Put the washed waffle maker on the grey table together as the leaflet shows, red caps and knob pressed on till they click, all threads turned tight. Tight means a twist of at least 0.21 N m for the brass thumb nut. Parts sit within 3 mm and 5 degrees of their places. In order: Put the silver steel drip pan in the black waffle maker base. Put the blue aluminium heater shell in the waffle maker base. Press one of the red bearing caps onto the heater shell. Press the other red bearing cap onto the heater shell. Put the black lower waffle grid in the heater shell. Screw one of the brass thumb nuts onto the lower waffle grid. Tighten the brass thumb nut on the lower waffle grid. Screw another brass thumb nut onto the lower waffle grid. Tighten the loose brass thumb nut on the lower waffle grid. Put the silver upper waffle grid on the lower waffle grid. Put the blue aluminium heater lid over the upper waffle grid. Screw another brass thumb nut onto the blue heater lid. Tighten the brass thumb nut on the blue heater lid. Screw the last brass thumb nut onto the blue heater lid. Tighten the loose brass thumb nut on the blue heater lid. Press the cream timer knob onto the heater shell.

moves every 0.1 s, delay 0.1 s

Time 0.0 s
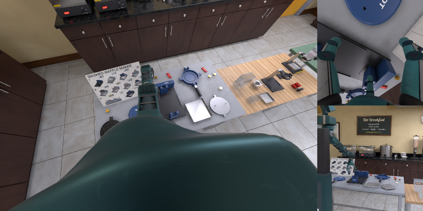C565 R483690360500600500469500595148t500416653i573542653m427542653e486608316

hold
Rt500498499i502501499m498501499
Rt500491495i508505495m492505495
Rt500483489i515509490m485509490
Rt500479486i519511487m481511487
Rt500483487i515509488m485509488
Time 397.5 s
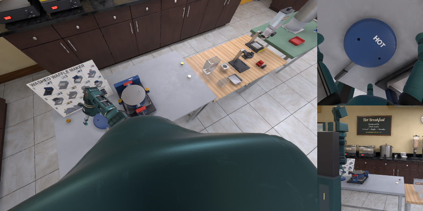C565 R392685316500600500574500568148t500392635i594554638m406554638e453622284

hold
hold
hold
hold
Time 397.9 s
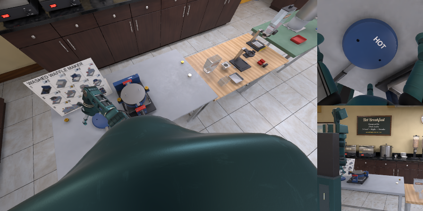C565 R391684316500600500574500568148t500392635i594554638m406554638e453623284

hold
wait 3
R502511500
R502521500500501501500
R502527499
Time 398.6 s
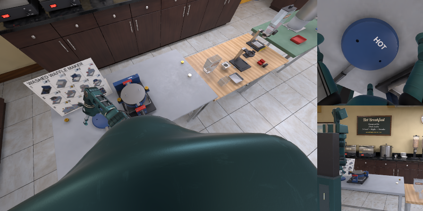C565 R392687316500600500574500568148t500392635i594554638m406554637e453623285

R501526500
R500520500501500500500
R500513500
R500507500
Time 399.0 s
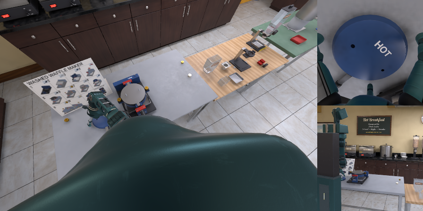C565 R392696316500600500574500567148t500392635i594554638m406554637e453623285

hold
hold
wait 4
Rt500506506i495497503m505497503
Rt500512510i490494507m510494507
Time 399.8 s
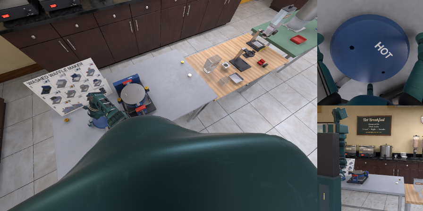C565 R392697316500600500574500567148t500392635i594554638m406554637e453622285

Rt500513510i489494508m511494508
Rt500513508i490494507m510494507
Rt500510507i494496505
Rt500499499i497499502m506497504
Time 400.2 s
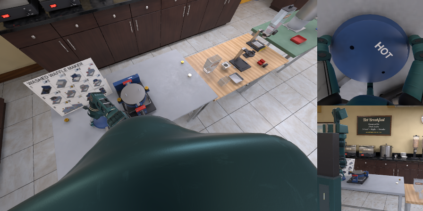C565 R392697316500600500574500567148t500404645i584549645m415549644e453622285

Rt500503500i492495504m508495504
R501502500t500517505i473484510m527485510
Rt500533509i454473510m545474510
Rt500538509i448470508m552470508
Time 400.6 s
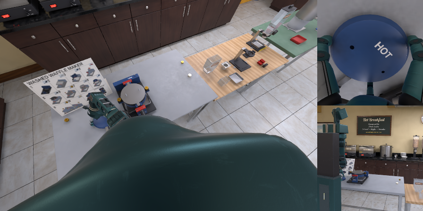C565 R392697316500600500574500567148t500405645i581547646m418547646e453622285

Rt500538509
hold
hold
Rt500538508i450470507
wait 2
R500500499
R500499499i450470507m550470507
R500497500i450470507m549470507
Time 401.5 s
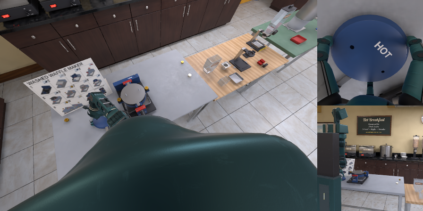C565 R392697316500600500574500567148t500406646i581547647m419547647e453623285

R500495500i451470508m549470508
R500493500i451470508m548470508
R499492500i452470508m548471508
R500492500t500537508i452470508m547471508
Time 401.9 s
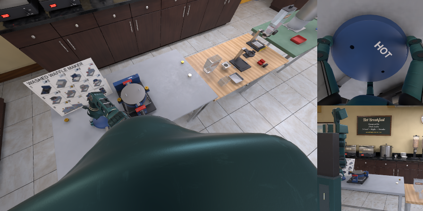C565 R392696316500600500574500567148t500406646i581547647m419547647e454623284

Ri453470508m547471508
R500494500i453471508m546471508
R500496500i454471508m546471508
Ri454471508m546471508
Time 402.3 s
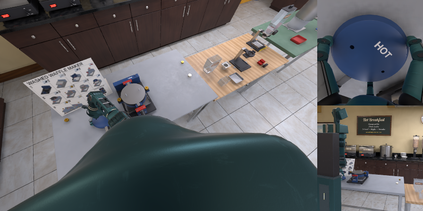C565 R392694316500600500574500567148t500406646i581547647m419547647e454624284

Ri454470508m546471508
Ri454470508m546471508
Ri454470508m545471508
Ri454470508m545471508
Ri454470508m545471508
Ri454470508m545471508
Ri455470508m545471508
Ri455470508m545471508
Ri455470508m545471508
R501497499t500538508i455470508m545470508
Ri455470508m545470508
Ri455469508m545470508
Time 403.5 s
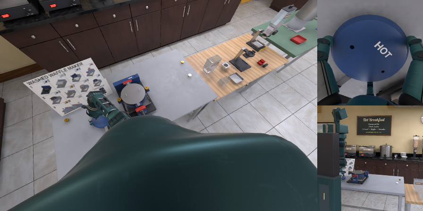C565 R392694316500600501574500567148t500406646i581547647m419547647e454624284

Ri455469508m545470508
Ri455469508m544470508
R500496500i455469508m544470508
R501489500i456469508m544470508
R501478500i456469508m544470508
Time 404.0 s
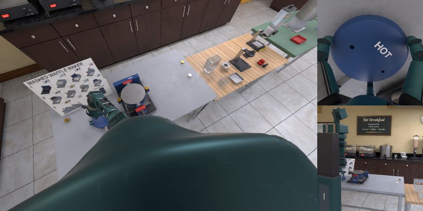C565 R392694316500600500574500567148t500406646i581547647m419547647e454624284

R502465501499498500500i456469508m544470508
R501454502500497501500i456469508m544470508
R499448507501495502500i456469508m543470508
R496446512502493504500i456469508m543470508
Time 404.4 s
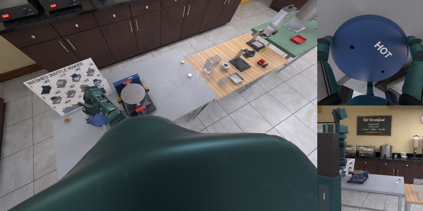C565 R393681316499600501573501569148t500406646i581547647m419547647e455625284

R491447518504493508500i456469508m543470508
R487450521506493511500i456469508m543470508
R483453524508492512500i457469508m543470508
R481455527510491513500i457469508m543470508
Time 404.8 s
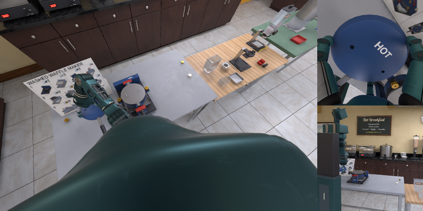C565 R389659323487599506565504576148t500406646i581547647m419547647e453620288

R481458529512489513500i457469508m543470508
R483461531514487513500i457469508m543470508
R486465532517485510500i457469508m543470508
R490471532519484507500i457469508m543470508
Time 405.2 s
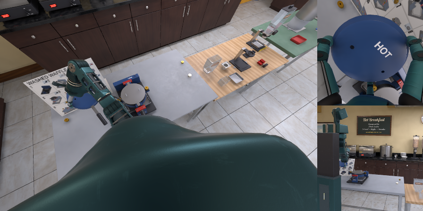C565 R380642336467592519551501586148t500406646i581547647m419547646e450613295

R495478530521484504500i457469508m542470508
R500483527521484501500i457469508m542470508
R504487524522484498500i457469508m542470508
R506491522521484496500i458469508m542470508
